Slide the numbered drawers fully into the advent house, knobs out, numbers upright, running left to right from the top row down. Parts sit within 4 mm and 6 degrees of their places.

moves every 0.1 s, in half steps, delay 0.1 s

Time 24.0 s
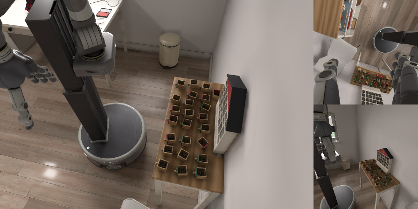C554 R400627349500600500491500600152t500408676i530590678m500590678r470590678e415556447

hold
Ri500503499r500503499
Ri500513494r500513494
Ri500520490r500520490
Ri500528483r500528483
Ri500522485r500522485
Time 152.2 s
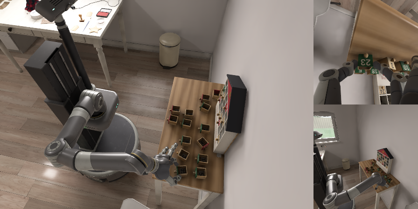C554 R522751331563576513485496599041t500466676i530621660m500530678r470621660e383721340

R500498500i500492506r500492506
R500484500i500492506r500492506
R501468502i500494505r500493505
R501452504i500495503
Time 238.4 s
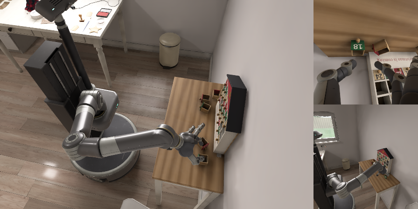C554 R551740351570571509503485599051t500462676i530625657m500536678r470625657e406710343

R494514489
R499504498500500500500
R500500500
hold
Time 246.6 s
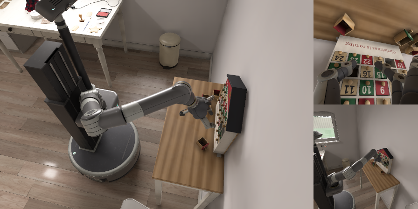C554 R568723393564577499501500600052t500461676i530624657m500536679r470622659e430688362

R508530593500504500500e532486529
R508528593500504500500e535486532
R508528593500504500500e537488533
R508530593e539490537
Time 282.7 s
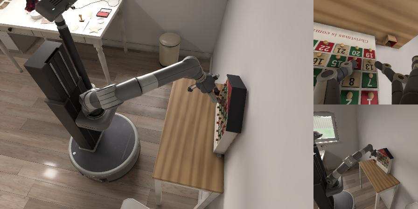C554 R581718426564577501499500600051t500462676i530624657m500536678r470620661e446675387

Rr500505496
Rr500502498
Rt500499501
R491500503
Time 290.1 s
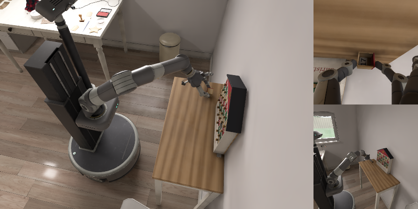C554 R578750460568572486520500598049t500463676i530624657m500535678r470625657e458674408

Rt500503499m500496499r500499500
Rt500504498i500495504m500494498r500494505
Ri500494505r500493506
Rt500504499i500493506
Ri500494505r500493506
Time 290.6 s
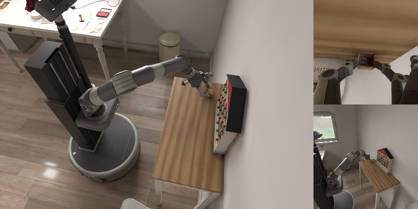C554 R578751460568572486520500598046t500465676i530620661m500534678r470619661e459674408

R500496500i500493505r500492506
R500482500i500492506
R500468500500502500500e493494498
R497456499501506504500e495494504
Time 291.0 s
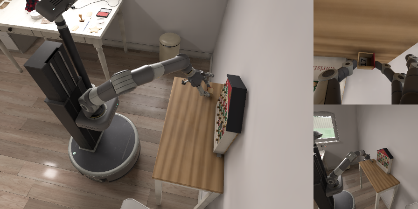C554 R578748460568572486520500598046t500465676i530612667m500534678r470611667e458674408

R497456497504512511500i500497502r500498501
R492466496509526524500
R487484494515540537500r500498501
R483496493522548543500
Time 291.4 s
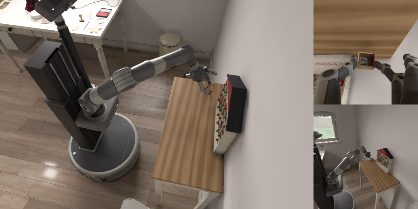C554 R576740459555581481534499594046t500465676i530608669m500534678r470609669e459673411

R481498490529552545500
R480500490535554545500
R478502487541556543500e551556518
R478504485546556539500
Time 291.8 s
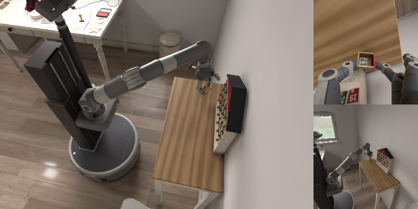C554 R571740457518598489569496572046t500465676i530608669m500534678r470608669e469681421

R478506480550556533500
R476504481552556526500
R474504480554556521500
R474506480554550515500
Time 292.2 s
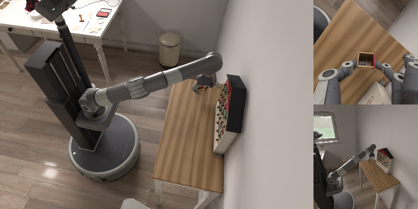C554 R565740455498597524593493535046t500465676i530608669m500534678r470608669e474690413

R476504481551546507500e437488384
R475504483550544503500e421476399
R474510486546542498500e416478407
R478520487541538496500e420492414
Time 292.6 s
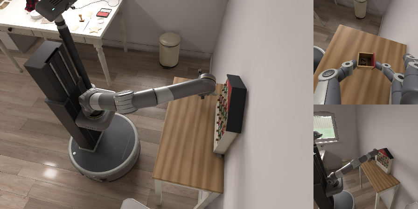C554 R560741452508581558600492498046t500465676i530608669m500534678r470608669e461688389

R486532490528526496500
R492544494515512499500
R497544499506504500500
R499534498t500502500m500496500
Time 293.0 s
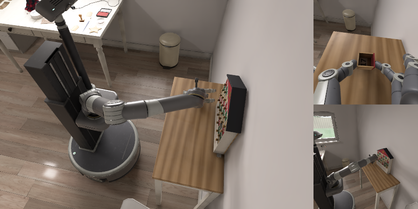C554 R558748451519570569598491481046t500465676i530608669m500534678r470608669e450688376

R499520498t500501500m500499500
Rt500499500m500501500
Rt500498500m500502500
Rt500496500m500503500
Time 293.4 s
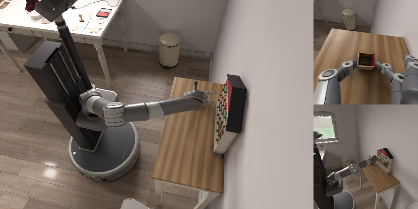C554 R558752451520569569598491481048t500464676i530608669m500536678r470608669e450690374

R499500503t500496500m500503500
Rt500496500i500504497r500504498
R500500500i500510493r500510493
Ri500512491r500512491
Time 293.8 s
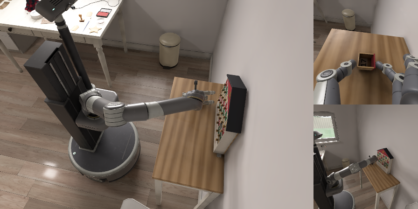C554 R557752451520569569598491481055t500460676i530610668m500538678r470611668e450690374

Ri500511492r500510492
Ri500507494r500507494
Ri500505496r500504496
Rr500503498
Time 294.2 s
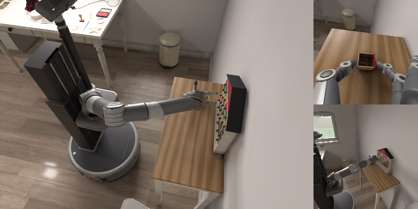C554 R558752451520569569598491481056t500459676i530622659m500539678r470622659e450690374

R500496500i500504496
R500482500i500502498
R498470501498504501500t500501500m500499500
R495466504492518503500t500505499i500501499m500493499r500498502
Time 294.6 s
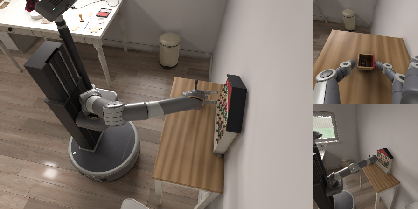C554 R558749451520569569598491480056t500459676i530623659m500539678r470624657e450689374

R490470508487530505500t500511498i500498502m500484497r500495504
R486480509480542509500t500516496i500494505m500477494r500493506
R486492509478550514500t500499501i500504496m500504501r500502498
R488496513478552516500i500505496
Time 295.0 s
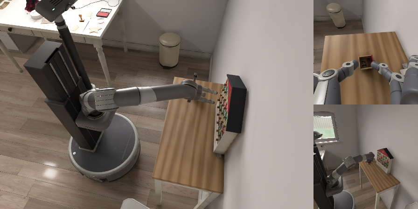C554 R556744452532578553590493456028t500470674i530619662m500521674r470619662e442675384

R491498510479554518500e476434604
R494496508480556520500e489454600
R499496509482556521500t500498500e505474585
R503496509483556523500i500502498e523492570
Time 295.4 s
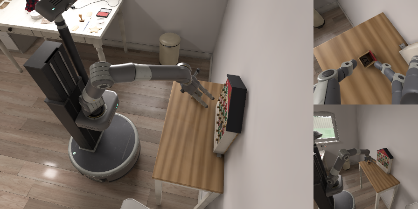C554 R554744454536589526564496424050t500463676i530623658m500536678r470625657e437660406

R507498508486558526500e542508559
R512500509490562531500
R517500507493564534500
R523502505496564536500
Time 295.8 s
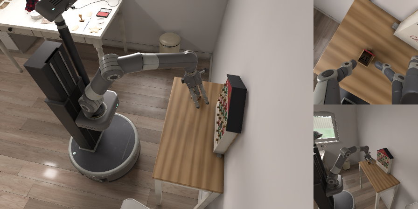C554 R555743455523597504524499403051t500462676i530623659m500536678r470625657e445661419

R523504505500560534500
R517506505502546525500
R510504503501528515500
R504500501501514508500
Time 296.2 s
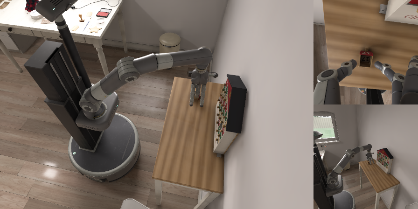C554 R559744455502600500484500401051t500462676i530623659m500536678r470625657e462672428

hold
R499502498
hold
R499504498
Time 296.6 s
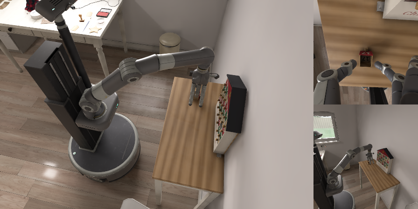C554 R559744455500600500480500402051t500462676i530623659m500536678r470625657e464675429

R501514497
R502526499
R500532500
R500530500t500505500i500502498m500496500
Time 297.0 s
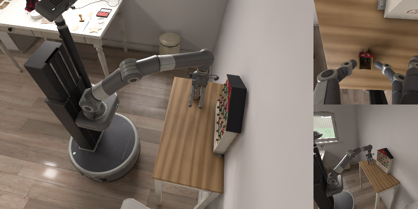C554 R560748455500600500480500402051t500462676i530623659m500536678r470625657e465675428

R500518500m500495500
R500508500t500505500m500495500
Rt500505500m500495500
Rt500501500m500499500
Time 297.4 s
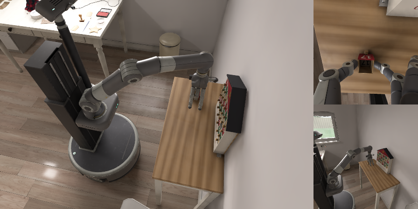C554 R560751455500600500480500402042t500466676i530622659m500532678r470625657e465676428

Rt500503499i500501499m500496499r500498502
Rt500502499i500499501r500494505
Rt500503499i500498502m500495499r500493506
Ri500498502r500494505
R500498500i500498502r500494504
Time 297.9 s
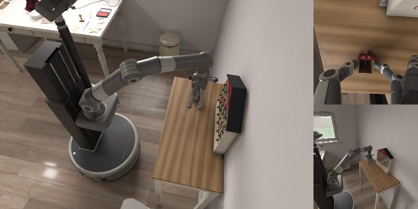C554 R560751455500600500480500402041t500467676i530620661m500531678r470619662e465676428

R500486500
R500472500r500496503
R500466500500490500500
R498468501500478500500e501500496
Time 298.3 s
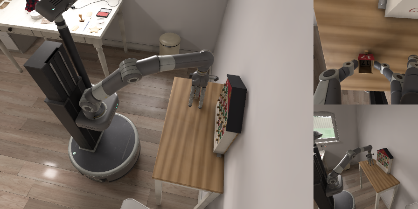C554 R560747455500600500481500402041t500467676i530618663m500531678r470614665e465675428

R499480503500456500500
R500492500500438500500
R498500501500428500500
R496500501500422500500
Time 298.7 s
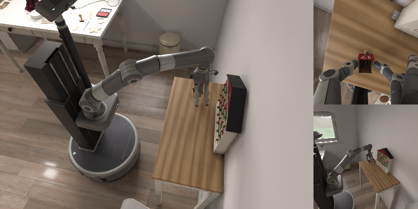C554 R559744455500600500519500402041t500467676i530618663m500531678r470613666e465676427

R498500501500420500500
R499500503500420500500
R498500501500420500500e503506486
R498498501500422500500
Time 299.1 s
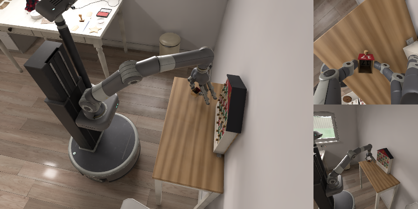C554 R559744456500600500573500432041t500467676i530618663m500531678r470613666e465676426

R498498501500422500500
R497498503500420500500
R498498501500420500500
R498500501500422500500
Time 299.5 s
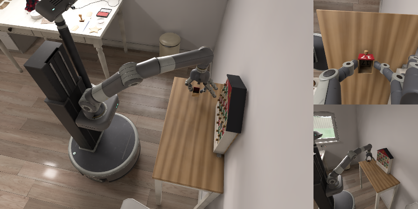C554 R559743456500600500599500487041t500467676i530618663m500531678r470613666e465677423

R498500501500426500500e504506488
R498502501498434501500
R500516500498452501500
R498528501500472500500
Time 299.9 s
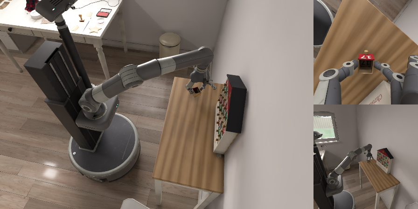C554 R558744456500600500592500540041t500467676i530618663m500531678r470613666e466677421

R499532498501488502500
R500528500500496500500i500499500m500497499
R499520503t500501500i500499500m500499500
R500506500t500499500i500501500m500501500
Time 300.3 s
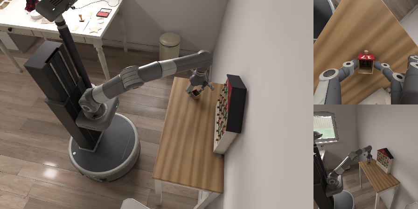C554 R558751457500600500587500549041t500467676i530617663m500531678r470613666e467679420

Rt500497500i500501500m500502500
Rt500496500i500501500m500503500
Rt500496500m500504500
Ri500502498m500503500r500504497
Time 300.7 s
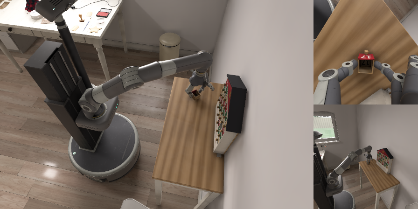C554 R558751456500600500588500548047t500464676i530619662m500534678r470613666e467679420

Ri500504497r500508494
Ri500505496r500509493
Rr500507494
Ri500503497r500505496
Ri500503498
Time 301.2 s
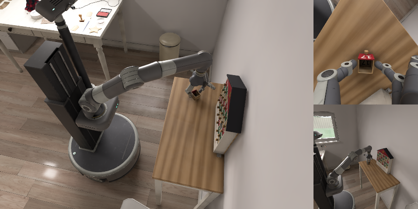C554 R558751456500600500588500548051t500462676i530622659m500536678r470621660e467679420

Ri500503497
R500498500
R500484500
R498470501497500499500
